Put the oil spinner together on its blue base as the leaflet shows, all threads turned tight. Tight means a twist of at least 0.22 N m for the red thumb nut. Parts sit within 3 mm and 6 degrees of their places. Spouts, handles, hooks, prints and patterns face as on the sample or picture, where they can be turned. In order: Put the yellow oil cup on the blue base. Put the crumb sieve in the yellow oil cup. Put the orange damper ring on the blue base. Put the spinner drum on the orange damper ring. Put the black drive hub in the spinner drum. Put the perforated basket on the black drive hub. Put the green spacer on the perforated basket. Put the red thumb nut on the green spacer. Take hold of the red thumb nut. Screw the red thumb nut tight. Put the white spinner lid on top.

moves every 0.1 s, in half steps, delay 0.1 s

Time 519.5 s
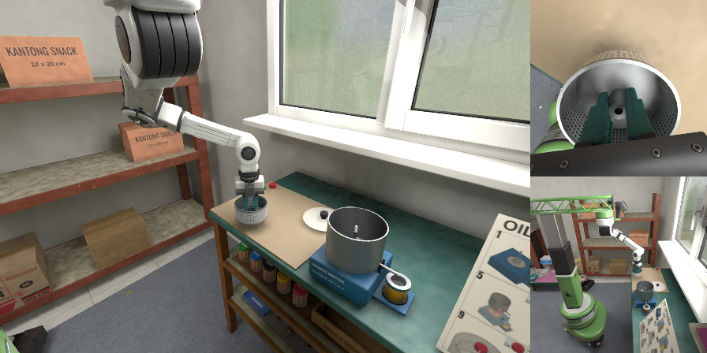C526 R487624441500600500600500505021e412530441

hold
R500500498
hold
R500498500
R502484500
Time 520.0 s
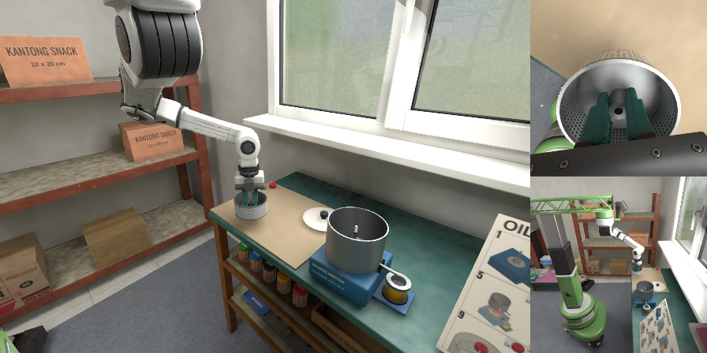C526 R488620441500600500600500505021e412528442

R508466498500502500500
R528452492504510498500
R551444487506518498500
R569448482510526495500
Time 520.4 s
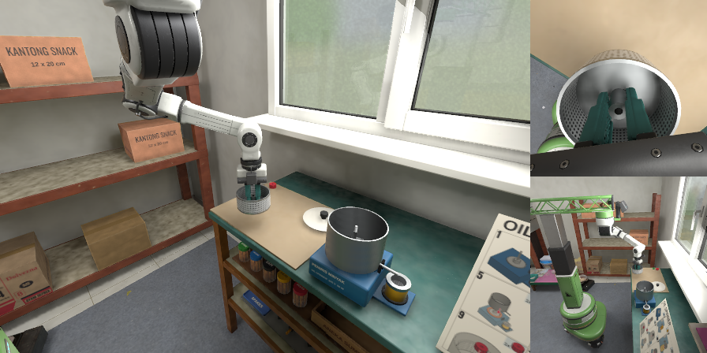C526 R492612440501600502600499501021e413525444

R581456479512530493500
R589462475512532491500e572500532
R590462471512534491500
R590460467508534494500
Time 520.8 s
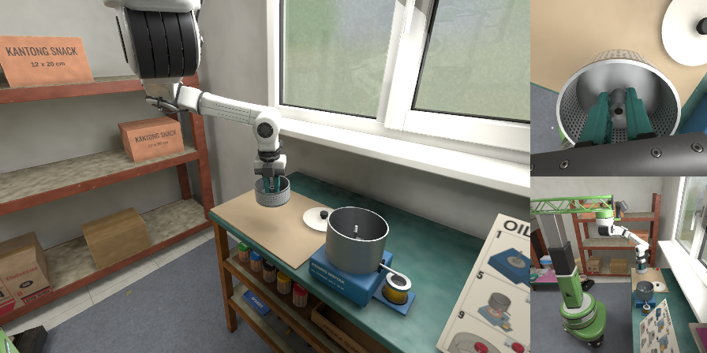C526 R509603435507599509597495478021e426523451

R590456461504534496500
R587452455502534498500
R581450449502532500500
R575450443500532500500
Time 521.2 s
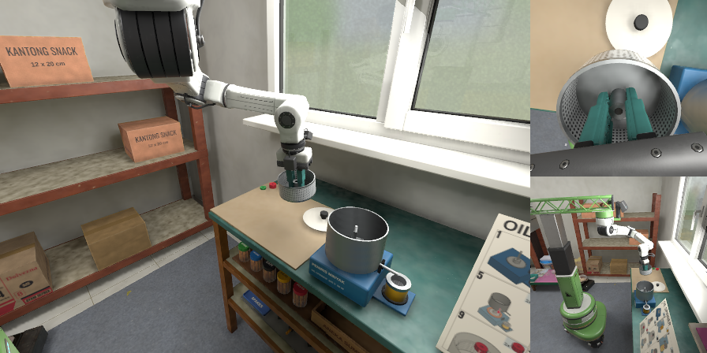C526 R528593427512599510589494454021e446521458

R570452436500532500500
R566458426498534500500
R561464418496534504500
R553472413496534508500
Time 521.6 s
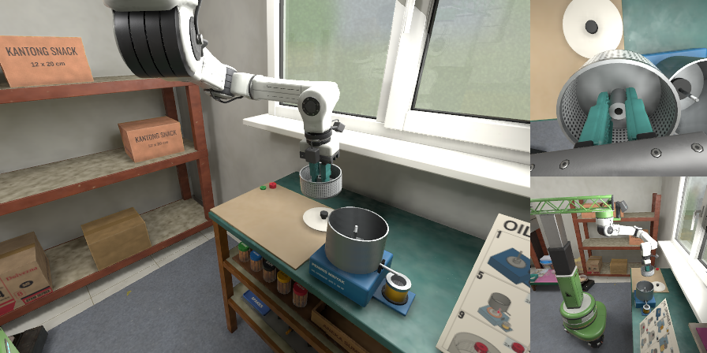C526 R543583412513599506575494434021e468517460

R549480409497532512500
R547486407495530514500
R545494411497528514500
R538520426499520510500
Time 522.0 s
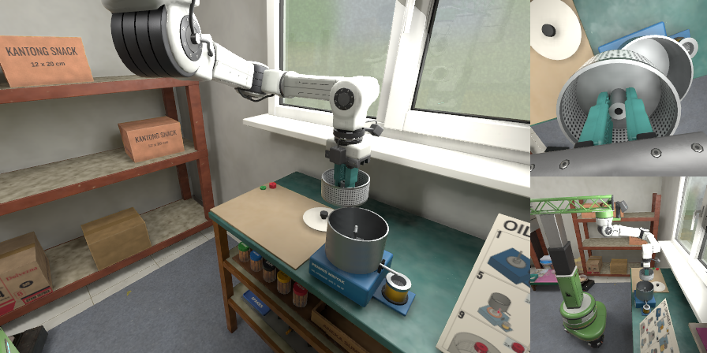C526 R553579393504600501558499418021e492516454

R529542444498510504500
R514546469e527518478
R505538490
R502520500
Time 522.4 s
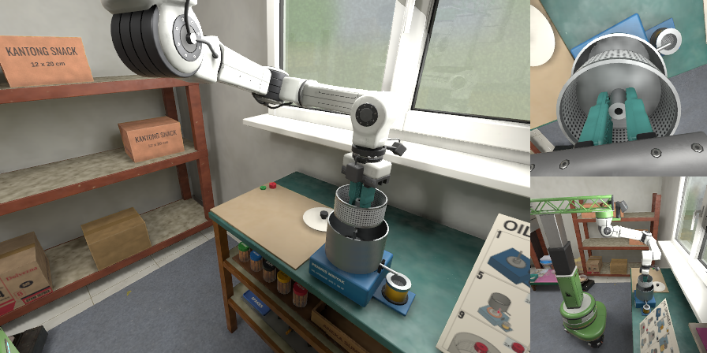C526 R558586383500600500552500415021e506520447

R498508500
hold
hold
R500512500
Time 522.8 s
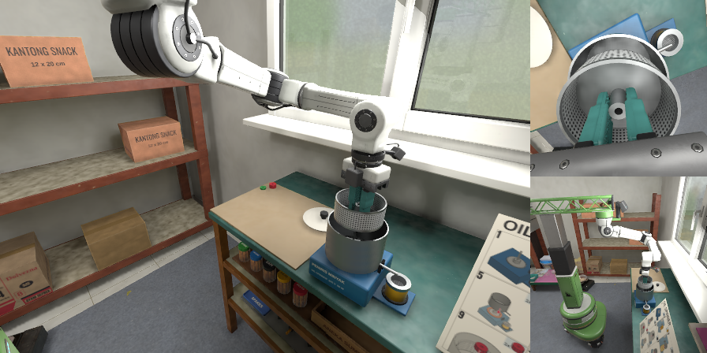C526 R558588383501600500552500415021e506521446

R500526500
R500530500
R500524500
R500518500
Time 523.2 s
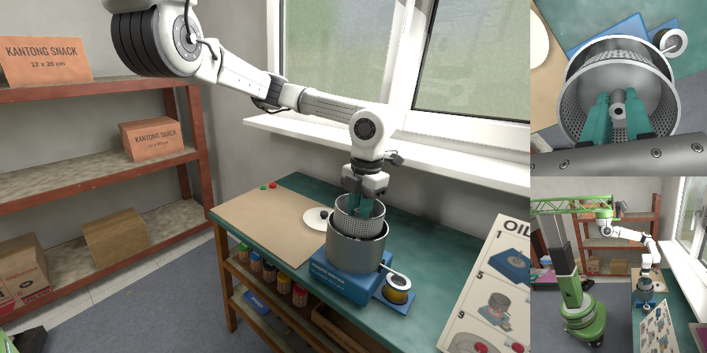C526 R559593383501600500552500415021e505524446

R500512500
R500512500
R500516500
R500520500
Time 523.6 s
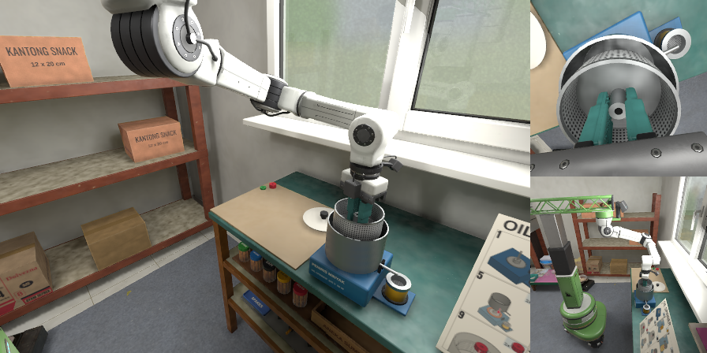C526 R559596383501600500552500415021e505525445

R500522498
R500516498
hold
hold
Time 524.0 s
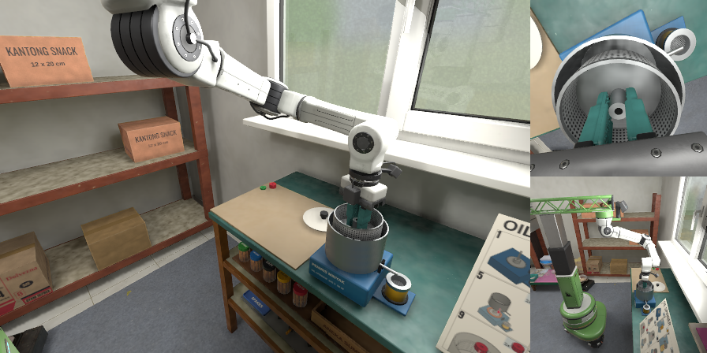C526 R559600383501600500552500415021e505527444

hold
R500514500
R500528500
R500538500
R500540500
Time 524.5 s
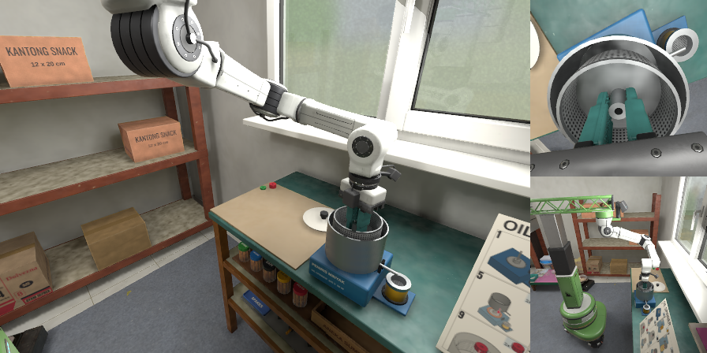C526 R559603383501600500552500415021e504529444

R498536500
R500524500
R500512500
hold
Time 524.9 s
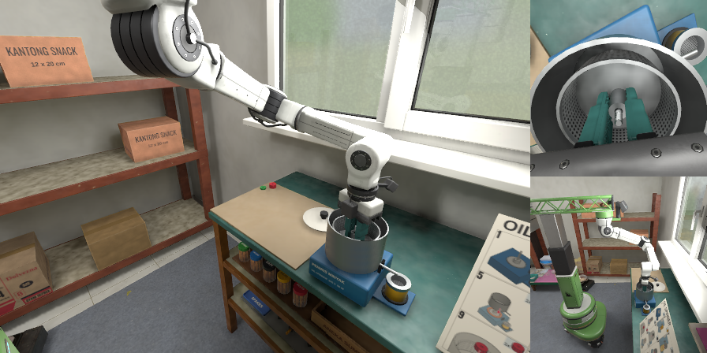C526 R559610383501600500552500415021e504533442

hold
R500504500500500500510
hold
hold
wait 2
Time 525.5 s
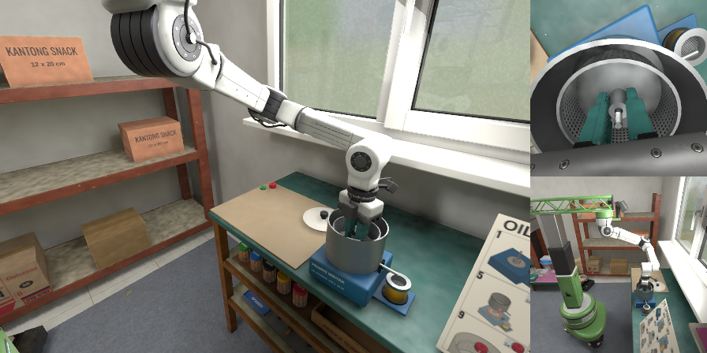C526 R559610383501600500552500415027e504533442

hold
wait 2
R500466498
R500428500
R498402502500498500500e509442521
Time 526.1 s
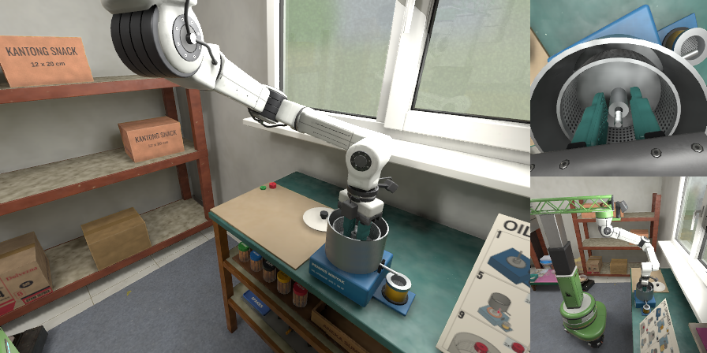C526 R559608383501600500552500415031e504532443

R494400506500494500500
R487424525500482498500
R481456543498470494512
R479480551498462492500
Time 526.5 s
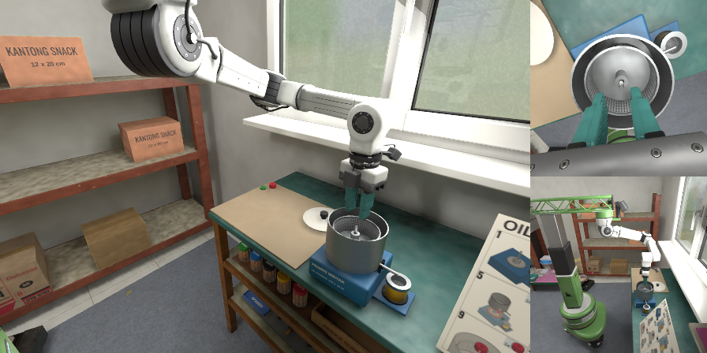C526 R557588385502600500557499418031e503522448

R479496551499462490500
R479504549499462490500
R479506551499464490500
R479508551499464488500
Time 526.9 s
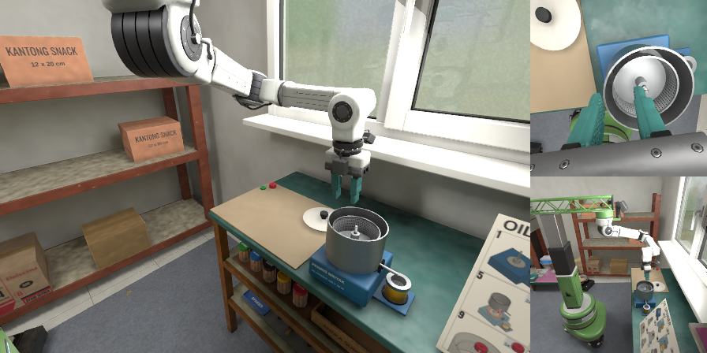C526 R553585396509600500577493437043e489522454

R479510549501464488500
R479510549501462488500
R479508549501462488500
R479508551501462488500
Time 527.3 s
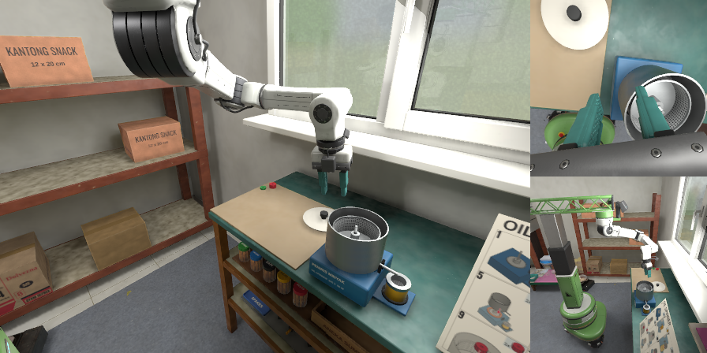C526 R548587407517598504591486460043e474525456

R479508551501464488500
R479508551499464490500
R477508551500462492500
R477510551500462492500
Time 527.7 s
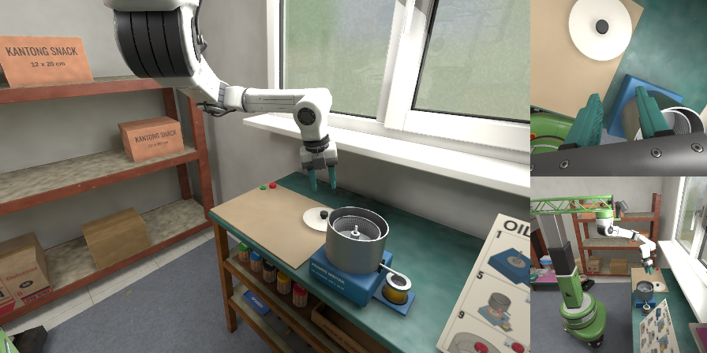C526 R544588418524597510597478486043e460528456

R475510554498462492500
R473510554496462494500
R473510554496462494500
R475510552496462494500
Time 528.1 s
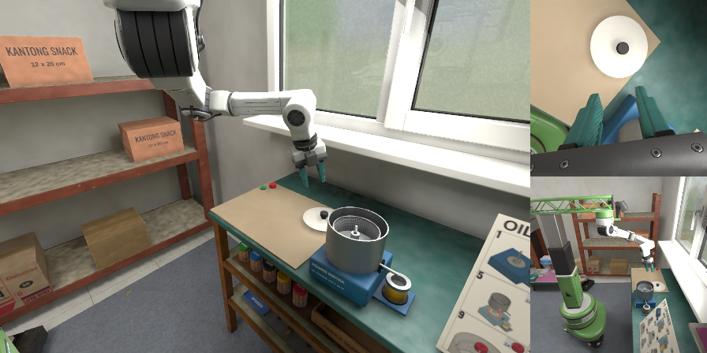C526 R538590429525596515595473514043e448532454

R473510554496462494500
R473512556496462496500
R473512554496462494500
R473512554496462494500
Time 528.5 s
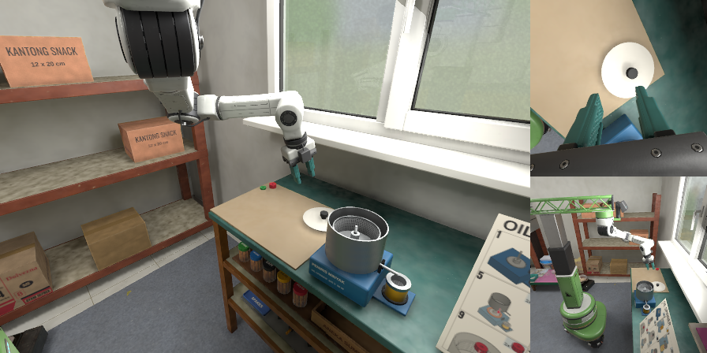C526 R533592441524595519586470541043e438535450

R471510556496462494500
R471512556496462494500
R471512556496462492500
R471514558496462492500
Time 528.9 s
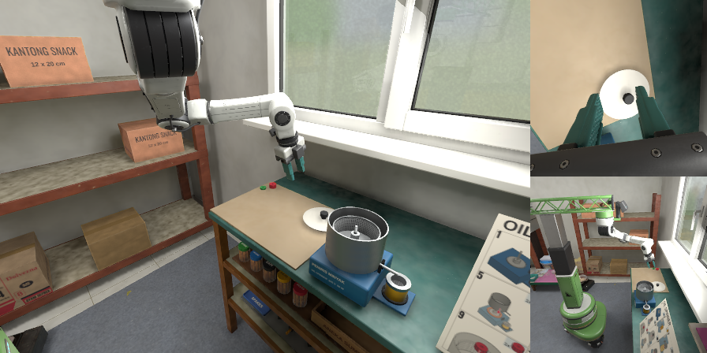C526 R527594452523595522570469565043e430538446

R471514558496462492500e477508485
R471514558496462492500
R469514558496462492500
R469514558492462492500
